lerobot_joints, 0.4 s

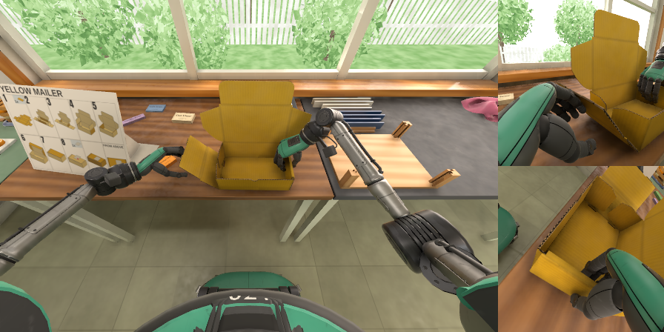R joints 39 25 -27 85 63 -91 -62, 504 -145 813, -1 -11 -99, 3 99 -11, 8, tips 15 36 124, 21 58 125, 5 60 125, -12 58 122, -27 59 109. L joints 3 55 -15 98 136 -36 -49, 477 210 858, 10 -79 -61, -86 24 -45, 42, tips 15 -18 125, 21 -75 126, 4 -75 126, -13 -76 122, -27 -78 109. Torso joints 255. Base. Head 0 45. Camera 129 0 1301, 62 0 -79, -1 -100 0
{"right_j1.pos": 39.2, "right_j2.pos": 25.3, "right_j3.pos": -26.8, "right_j4.pos": 84.5, "right_j5.pos": 63.5, "right_j6.pos": -90.9, "right_j7.pos": -62.3, "right_grip.pos": 8, "right_thumb_x.pos": 15.2, "right_thumb_y.pos": 36.0, "right_thumb_z.pos": 124.0, "right_index_x.pos": 21.0, "right_index_y.pos": 58.0, "right_index_z.pos": 125.4, "right_middle_x.pos": 4.5, "right_middle_y.pos": 60.0, "right_middle_z.pos": 125.0, "right_ring_x.pos": -12.4, "right_ring_y.pos": 57.7, "right_ring_z.pos": 122.1, "right_little_x.pos": -27.5, "right_little_y.pos": 58.8, "right_little_z.pos": 109.0, "left_j1.pos": 3.1, "left_j2.pos": 55.2, "left_j3.pos": -14.8, "left_j4.pos": 97.7, "left_j5.pos": 135.8, "left_j6.pos": -36.4, "left_j7.pos": -49.4, "left_grip.pos": 44, "left_thumb_x.pos": 14.9, "left_thumb_y.pos": -18.3, "left_thumb_z.pos": 124.7, "left_index_x.pos": 20.9, "left_index_y.pos": -75.3, "left_index_z.pos": 125.5, "left_middle_x.pos": 4.1, "left_middle_y.pos": -75.3, "left_middle_z.pos": 125.5, "left_ring_x.pos": -12.6, "left_ring_y.pos": -75.9, "left_ring_z.pos": 121.8, "left_little_x.pos": -27.5, "left_little_y.pos": -77.6, "left_little_z.pos": 109.4, "t1.pos": 254.7, "forward.pos": 0.0, "left.pos": 0.0, "turn_left.pos": 0.0, "pan.pos": -0.4, "tilt.pos": 45.4}

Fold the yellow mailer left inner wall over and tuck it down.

{"right_j1.pos": 39.2, "right_j2.pos": 25.2, "right_j3.pos": -26.8, "right_j4.pos": 84.5, "right_j5.pos": 63.5, "right_j6.pos": -91.0, "right_j7.pos": -62.3, "right_grip.pos": 0, "right_thumb_x.pos": 15.3, "right_thumb_y.pos": 43.4, "right_thumb_z.pos": 122.3, "right_index_x.pos": 21.2, "right_index_y.pos": 54.3, "right_index_z.pos": 124.4, "right_middle_x.pos": 3.9, "right_middle_y.pos": 57.7, "right_middle_z.pos": 124.1, "right_ring_x.pos": -12.2, "right_ring_y.pos": 54.9, "right_ring_z.pos": 121.7, "right_little_x.pos": -27.5, "right_little_y.pos": 56.2, "right_little_z.pos": 108.9, "left_j1.pos": 14.3, "left_j2.pos": 48.7, "left_j3.pos": -18.0, "left_j4.pos": 91.0, "left_j5.pos": 130.4, "left_j6.pos": -51.9, "left_j7.pos": -63.4, "left_grip.pos": 44, "left_thumb_x.pos": 15.0, "left_thumb_y.pos": -18.1, "left_thumb_z.pos": 124.8, "left_index_x.pos": 21.0, "left_index_y.pos": -75.5, "left_index_z.pos": 125.6, "left_middle_x.pos": 4.1, "left_middle_y.pos": -74.7, "left_middle_z.pos": 125.1, "left_ring_x.pos": -12.6, "left_ring_y.pos": -75.7, "left_ring_z.pos": 121.7, "left_little_x.pos": -27.6, "left_little_y.pos": -77.3, "left_little_z.pos": 109.5, "t1.pos": 254.6, "forward.pos": -0.1, "left.pos": -0.1, "turn_left.pos": 0.0, "pan.pos": -0.4, "tilt.pos": 45.4}
